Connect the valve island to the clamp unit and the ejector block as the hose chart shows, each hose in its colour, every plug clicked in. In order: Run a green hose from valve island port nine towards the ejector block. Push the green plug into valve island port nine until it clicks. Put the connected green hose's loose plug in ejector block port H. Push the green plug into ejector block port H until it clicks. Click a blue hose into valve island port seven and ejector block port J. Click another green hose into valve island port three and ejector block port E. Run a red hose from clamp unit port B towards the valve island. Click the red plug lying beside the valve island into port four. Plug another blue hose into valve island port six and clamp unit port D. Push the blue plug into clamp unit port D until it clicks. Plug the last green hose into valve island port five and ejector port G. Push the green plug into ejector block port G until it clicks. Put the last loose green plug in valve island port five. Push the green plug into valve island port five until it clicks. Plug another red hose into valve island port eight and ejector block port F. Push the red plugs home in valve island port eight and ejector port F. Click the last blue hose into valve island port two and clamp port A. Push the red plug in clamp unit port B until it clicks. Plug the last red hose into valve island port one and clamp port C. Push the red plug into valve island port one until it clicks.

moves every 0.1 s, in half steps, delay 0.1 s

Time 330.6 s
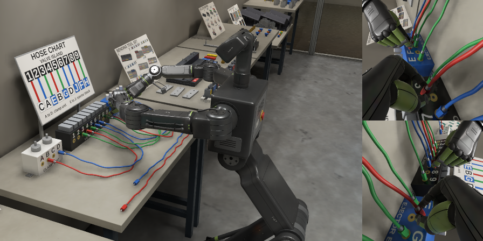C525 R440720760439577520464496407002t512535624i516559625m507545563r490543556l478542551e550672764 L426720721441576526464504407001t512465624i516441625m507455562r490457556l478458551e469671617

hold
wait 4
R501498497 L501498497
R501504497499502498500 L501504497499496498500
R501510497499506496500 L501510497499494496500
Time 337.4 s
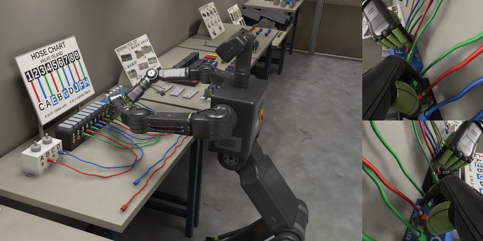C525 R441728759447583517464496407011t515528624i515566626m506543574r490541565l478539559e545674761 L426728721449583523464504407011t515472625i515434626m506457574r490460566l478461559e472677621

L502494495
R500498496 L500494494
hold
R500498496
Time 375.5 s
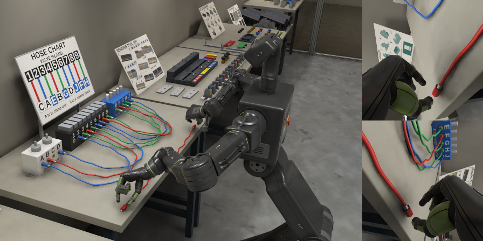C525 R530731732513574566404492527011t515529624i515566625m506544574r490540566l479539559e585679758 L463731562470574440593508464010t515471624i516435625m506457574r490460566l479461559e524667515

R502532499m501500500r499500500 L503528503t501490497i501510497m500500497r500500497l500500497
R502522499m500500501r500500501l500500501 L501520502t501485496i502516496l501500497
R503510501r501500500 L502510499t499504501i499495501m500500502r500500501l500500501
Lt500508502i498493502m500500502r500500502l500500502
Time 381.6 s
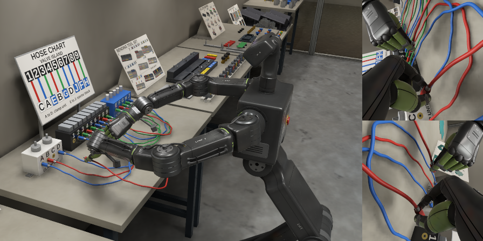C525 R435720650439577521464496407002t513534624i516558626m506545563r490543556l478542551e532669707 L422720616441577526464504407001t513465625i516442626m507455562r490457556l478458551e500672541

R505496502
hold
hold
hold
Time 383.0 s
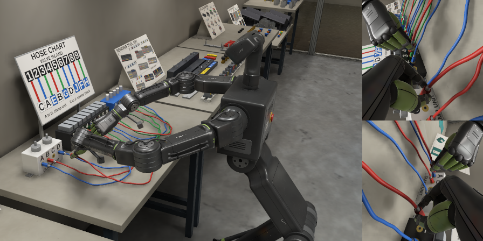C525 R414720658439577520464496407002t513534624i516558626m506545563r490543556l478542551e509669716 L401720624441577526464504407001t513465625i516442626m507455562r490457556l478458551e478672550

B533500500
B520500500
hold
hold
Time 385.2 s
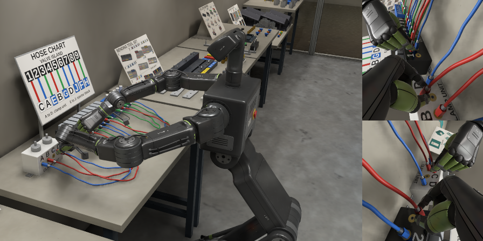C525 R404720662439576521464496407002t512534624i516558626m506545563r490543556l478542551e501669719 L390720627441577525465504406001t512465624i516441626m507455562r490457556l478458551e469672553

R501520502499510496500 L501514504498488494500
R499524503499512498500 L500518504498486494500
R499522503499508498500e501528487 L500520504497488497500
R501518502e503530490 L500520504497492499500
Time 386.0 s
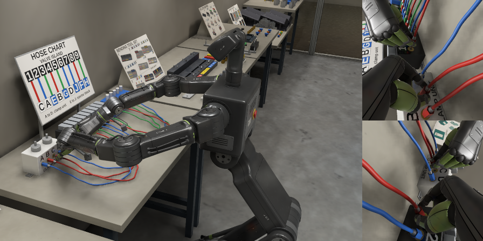C525 R401727663443578525457497410002t512534624i516558626m506545563r490543556l478542551e500675715 L388726628442580517475503403001t512465624i516441626m507455562r490457556l478458551e468673555

R494498507 L491496505
R495498508 L493496505
R497498508t502513496i502488496 L494496502t503486496i502512496
Rt502515495i502486495 Lt502484495i502514495
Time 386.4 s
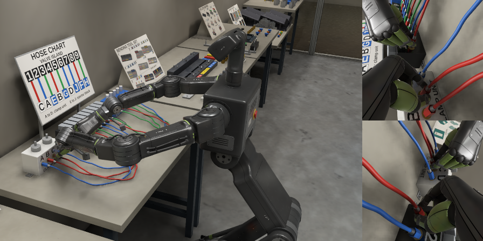C525 R400727663443578524457497410002t513534624i517558626m506545563r490543556l478542551e500675713 L387726629442580517475503403001t513465624i516442626m507455562r490457556l478458551e467673557

Rt502517494i502484494 Lt503482494i503516494
Rt502519493i502482493 Lt503480493i503519493
Rt503524490i504477489 L497496503t504475490i504524490
R495498510t504529487i505472486 L493496505t505470486i504528486
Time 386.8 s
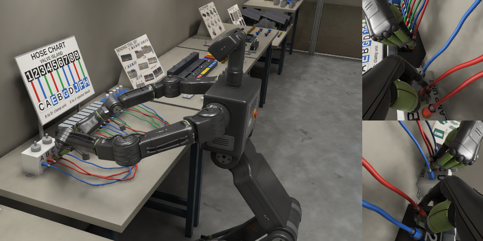C525 R400727663443578524457497410001t513535624i516558625m506545563r490543556l478542551e500675713 L387727629443580517475503403001t513465624i517442626m507455562r490457556l478458551e467673557

R492500514t504530487 L488496507t505469486
R486500518 L479494508i506528486
R481500522 L475494507
R479498523 L474494505
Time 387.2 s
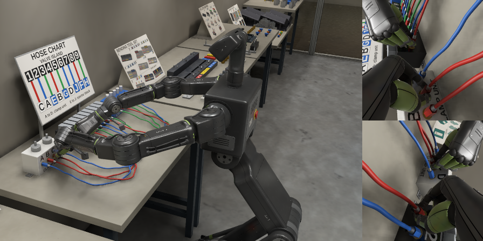C525 R399727664443578524458496410001t513535624i517557625m506545563r490543556l478542551e500676712 L386726630443580517475503403001t515465624i516442625m507455562r490457556l478458551e466674560

R479498523 L472496506
R479502523t506530486 L476498505
R486506518 L480498503
R487506518 L482502505
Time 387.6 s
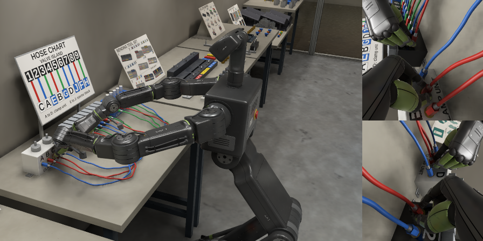C525 R398726664442578524458496409000t513536624i517557625m506545563r490543556l478542551e499676710 L384726630443580518474503403001t516464624i516442625m507455562r490457556l478458551e465674562

R487508518
R489506517 L483500506501498502500
R493504515 L487500505
R498502511 L494498502
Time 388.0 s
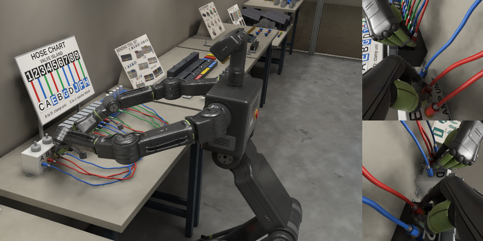C525 R398726664442578524458496410000t512536624i517557625m506545563r490543556l478542551e499676710 L384726630443580518475503403001t516465624i516442625m507455562r490457556l478458551e465675562

R507502508 L502498499
R510502505 L506498498
R511500502 L508498499t504470486i506529485
L508498499
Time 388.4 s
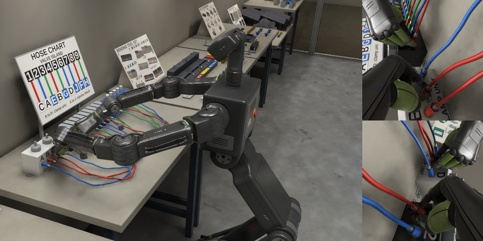C525 R398727664442578524457496410000t510537623i516558625m506545563r490543556l478542551e500676713 L385726630442580518475503403001t515465624i516442625m507455562r490457556l478458551e466674559

Rt509528488i505471485
Lt503477490i504522490
Lt504475490i505524489
R505498502t510526489i505472486 Lt503480493i503520492
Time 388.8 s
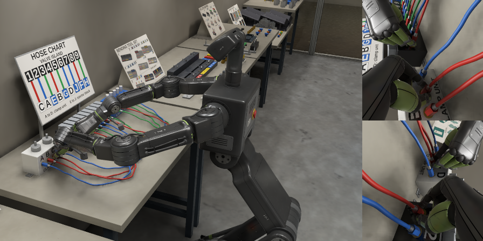C525 R399727664442578524457496410000t510537623i517558625m506545563r490543556l478542551e500675713 L385726630442580517475503403001t515464624i517442626m507455562r490457556l478458551e466674558

R499498503t510524490i504474487 L504498500t501493498i500507498
R491496505t510523491i504476489 L503496501t500501500i500499500
R489498506t508521493i503479491 Lt501503500i500497500
R492500507t505517494i502484493 Lt501505500i500496500
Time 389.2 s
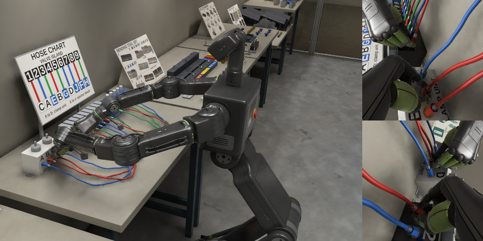C525 R397726664442578524457497410001t515535624i518557625m506545563r490543556l478542551e499676710 L385726630442580517475503403004t514467625i516440626m507455562r490457556l478458551e466674559

R500500504t499507498i500494498 Lt501507499i499494499m500501505r500502504l500502504
R508502499t496500499i495501500 Lt500505500m500501504r500501504l500501503
R508500499t497498499i499504500 Lt500502500i499498500m500501508r500502507l501502506
R507498497t499496500i499505500 Lm500500504r500500504
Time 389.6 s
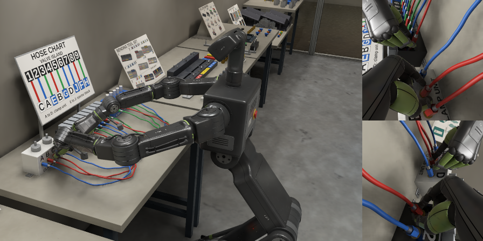C525 R398727664443578525457497410004t512533624i517559626m506545563r490543556l478542551e499676711 L385727630442580517475503403011t515472624i515434625m507456567r490459560l478460554e466674559

R507496497t501494500i498507500m500499505r500499502l501498502 Lr500500504l500500503
R511496496497498499500t503494500i498505500m500499506r500498506l500499503 L504496500m500500502r500500502l500500502
R527500492495490493500t503498500r500499504l501498506e506498515 Lr500500502
R543504490492484486500r500499503l500499503 Lt501501500m499500502
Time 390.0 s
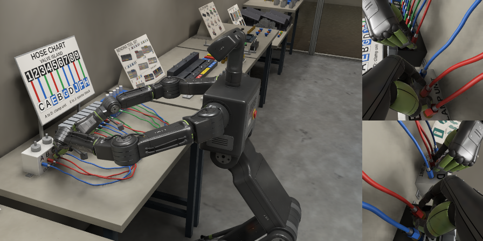C525 R400727662444580522459496409013t514527624i515566625m506544568r490541561l478540554e500675713 L385726630442580517475503403010t515471624i515434626m507457571r490459564l478460558e466674559

R534500494496488489500m500498504r500500502l501498503 Lm499500502r500500501l501500501
Rm500499504l501499503 Lm500500502r500501501
Rm500499504r500500502 Lm500500502
Rr500500502 Lm500500502r500501501l500500501
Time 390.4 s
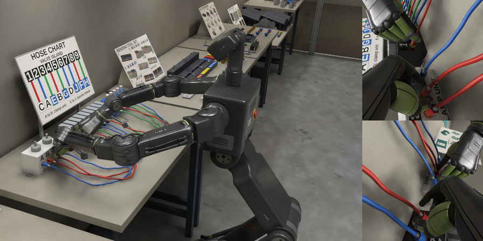C525 R404727661446583517464496407011t515528624i515566625m507542572r490541563l479539558e500675715 L385726630442580517475503403011t515472624i515434626m506457573r490460565l479461559e466674559

R504498500m500501502r500500502l500500501
R505498502r500500502 Lt499500501
R506496504
hold
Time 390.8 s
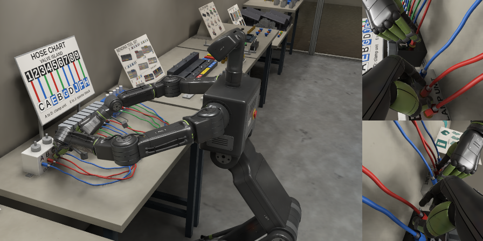C525 R404728661447583517464496407012t515528624i515566625m507543574r490541565l479539559e500675716 L385726630442580517475503403010t515472625i515434626m506457574r490460566l478461560e466674559

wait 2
Rt500504500i500495500 Lt500500499
hold
Ri500495500
Rt500503500i500495500
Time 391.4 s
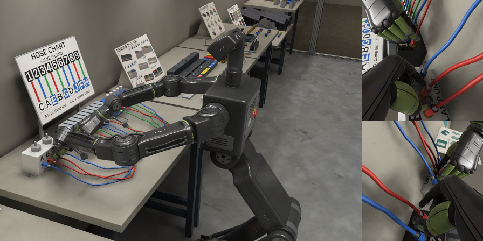C525 R404727661447583517464496407006t515531624i515562625m507543574r490541565l479539559e500675716 L385726630442580517475503403010t515471624i515434626m506457574r490460566l478461560e466674559

Rt500503500i501495500
Ri501495500
Rt500503500i501495500
Rt500503500i500495500
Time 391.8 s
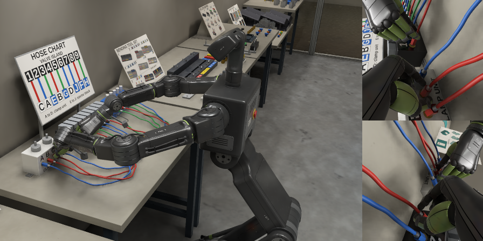C525 R404727661447583517464496407001t515534624i516556626m507543574r490541565l479539559e500675716 L385726630442580517475503403010t515471624i515434626m506457574r490460566l478461560e466674559

Rt500499500i500495499
Rt501511497i502488496m500500499
Rt502523492i504478490m500500497r500500497l501501498
Rt504531487i506471485
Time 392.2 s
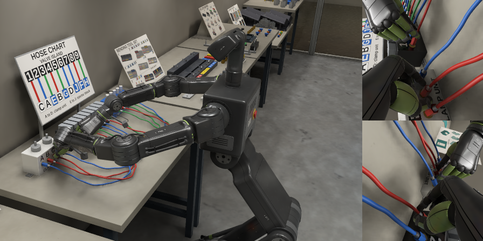C525 R404727661447583517464496407000t515534624i517553626m507543573r490541565l479539559e500675716 L385726630442580517475503403010t515471624i515434626m506457574r490460566l478461560e466674559

R501496502t503530487m500500497l501500497
R496494506i505471484m500500497r500500497l501500497
R493492509i506471484m500500497
R488492513t503530487m500500497r500500497l500500498
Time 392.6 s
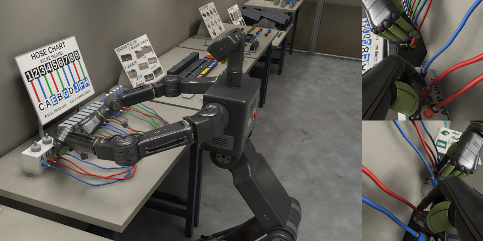C525 R404727661447583517464496407000t516536624i517553626m507543569r490541561l479539556e500676715 L385726630442580517475503403010t515471624i515434626m506457574r490460566l478461560e466674559

R489494515m500500497r500501497l500500498
hold
Ri506470484m500500497r500501497l500501498
hold
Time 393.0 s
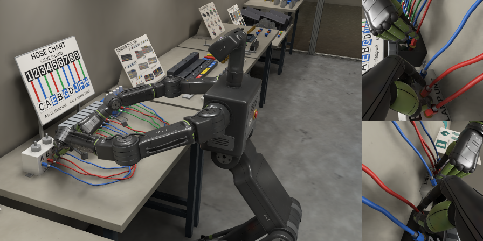C525 R404727662447583517465496407000t516536624i517553626m507544566r490541558l479539553e500676714 L385726629442580517475503403010t515471624i515434626m506457574r490460566l478461560e466674559

R490496512
Rm500501498r500501499l500501499
hold
hold
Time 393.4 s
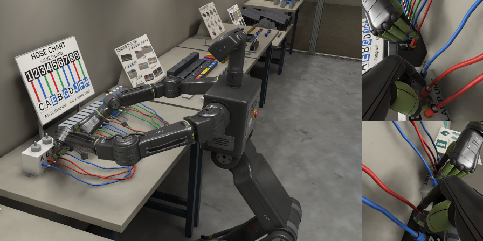C525 R404727661447583517465496407000t516536624i517553626m507544563r490542556l478541551e500676714 L385726630442580517475503403010t515471624i515434626m506457574r490460566l478461560e466674559

R490494512
R487492516
R486492518
R482492520
R485494516
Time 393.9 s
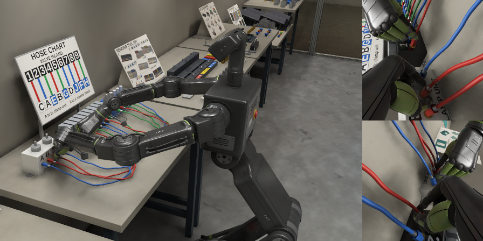C525 R403726662447583517465496407000t516536624i517553626m507545563r490542556l478541551e500676713 L385726630442580517475503403010t515471624i515434626m506457574r490460566l478461560e466674559

R486496518
R486500520
R492500518
R498500511
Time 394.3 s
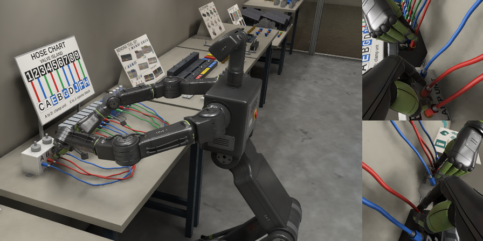C525 R402726662447583516465496406000t516536624i517553626m507545563r490542556l478541551e500676713 L386726630442580517475503403010t515471624i515434626m506457574r490460566l478461560e466674559

R504500505501502502500
R507500502
R506500500
R506498500
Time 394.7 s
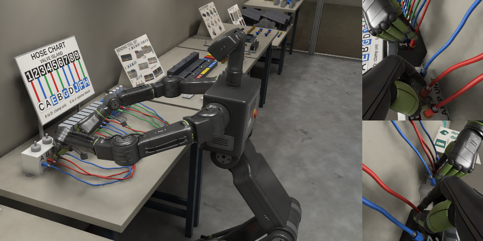C525 R403727662447583517464496407000t516536624i516553626m507545563r490542556l478541551e500676715 L385727630442580517475503403010t515471624i515435626m506457574r490460566l478461560e466674559

hold
hold
hold
hold
R504498500l500501500 L504488500
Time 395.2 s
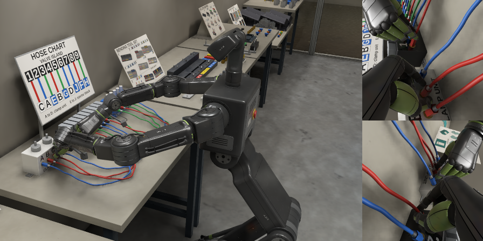C525 R403727662447583517464496407000t516536624i516553626m507545563r490542556l478541551e500676715 L385726630442580517475503403010t515471624i515435626m506457574r490460566l478461560e466674559

Rt502521491i504479490m500500502r500500502l500500501 L506480500e499486498
Rt501505497i501497497m500499507r500497503l500499503 L510470498
R504496500t500494500i499511500r500499505l500499505 L512464498t500501500i500499499
Rt499492500i498513499m500499509r500499504l501499504 L523462493500498500500
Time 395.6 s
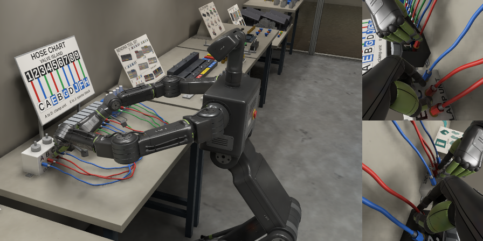C525 R403727662447583517464496407000t515535624i516556625m507544568r490540559l478540554e500676715 L386721629442580517475503403010t515472624i515435626m506457574r490460566l478461560e467671556

R506492500t499491501i498513500r500500503 L538464488499494498500t500502500i500498500
R508480499t500495500i499506500r500500502l500500502 L552474485499492498500
R513464501t500498500r500500502l500500502 L561486481499490496500t500503500i500497500
R528454513500502500500i500499500r500500502e507468536 L567492479499488496500
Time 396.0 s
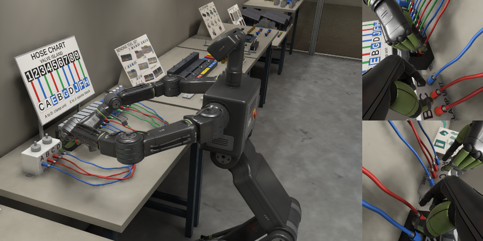C525 R404723661447583517464496407013t515527624i515567625m507543574r490541563l478540557e500674716 L396716625443581514481503402013t515474624i515433625m506457574r490460566l478461560e472666547

R547450527500506500500t500499500i500500501r500500502e514458559 L567494479499488496500t501503500i500496500
R566466550499510498500r500500502l500500501e529466581 L567494479500488496500e534480455
R580486564499512498500t500498500i500502500e540480589 L567494479500488496500t501503500i500497500
R585494572499512498500e549488590 L567492479499488496500t500503500i500498500
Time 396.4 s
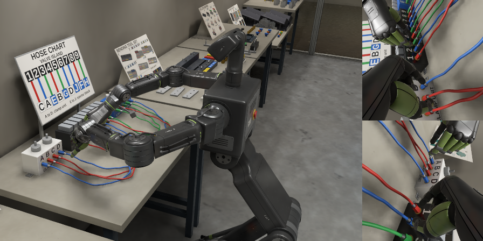C525 R417716671448583520458496409014t515526624i515567626m507543574r490541565l478540559e507666734 L410715620444582508490503401018t515477624i515429625m506457574r490460566l478461560e481662537

R587498572499514498500t500497500i500502499l501499501e556490586 L567496479498488494500t500504500i500497500
R586496570499514496500i500502500e560496578 L566496477498488494500e521504483
R586496570499514496500t500497500i500503500e564498572 L566496477499488496500t500503500i500497500
R585496571499514498500 L564494478499488498500
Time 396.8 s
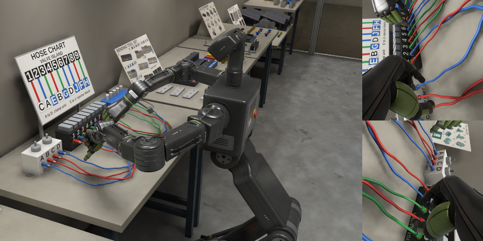C525 R435715686451584525449496414018t515524624i515570625m507543574r490541566l479539560e520665751 L424715615445584502499502400024t515480624i515426625m506457574r490460566l478461560e490662529

R587500572500512496500t500497500i500503500 L566496477499488496500t500503500i500497500
R587494572500512496500 L565492480499488496500
R585496572500514496500t501497500i500502500 L565496480498490494500t500503500i500497500
R585498572501514497500 L559496480498490494500
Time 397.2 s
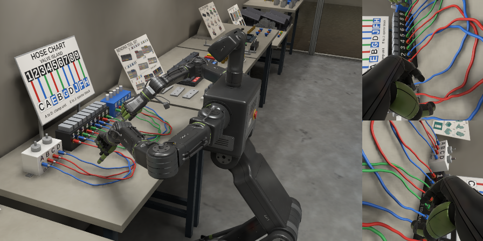C525 R454715701456585529441497419022t515521624i515573625m507543574r490541566l479539560e537665764 L438714610448585497508501400028t515483624i515423625m506457574r490460566l478461560e499663523

R585498572501514497500t500498500i500502500 L550496481499490496500t500502500
R585498572499514496500i500502500 L542496486499492498500
R585496572499514496500t500498500i500503500e606488530 L534496489499494498500i500499500
R585496572501514497500 L527496492499496498500t500501500
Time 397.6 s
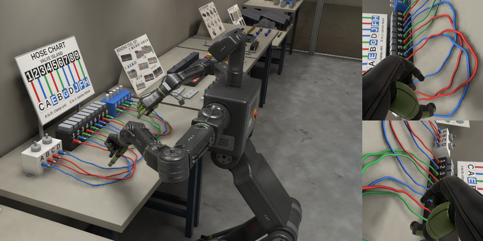C525 R472715716460586533433498425025t515519624i515575625m507543574r490541566l479539560e559665773 L447714607450586493514500401030t515485624i515422625m506457574r490460566l478461560e507664519

R585496572501514497500t500497500i500503500 L521498494499496498500
R587500572500512496500 L513498495
R584498569499512496500t500497500i500502500 L506498498
R571496558499512498500
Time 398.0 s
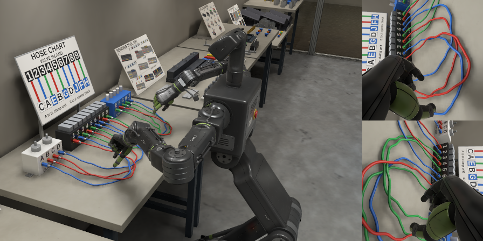C525 R490714732465586536427499432029t515516624i515578625m507543574r490541566l479539560e586664774 L450713605450586492516500401031t515485624i515421625m506457574r490460566l478461560e509664519

R559496548501510497500i500501500
R547498540501508497500i500501500
R535498531499506498500
R520498518
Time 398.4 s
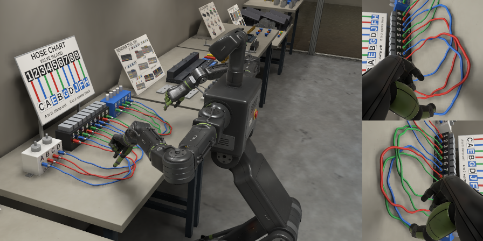C525 R501713740468587538423499437031t515515624i515579625m507543574r490541566l479539560e602663770 L450713606450587492516500401031t515486624i515421625m506457574r490460566l478461560e509664519

hold
R501500502
hold
hold
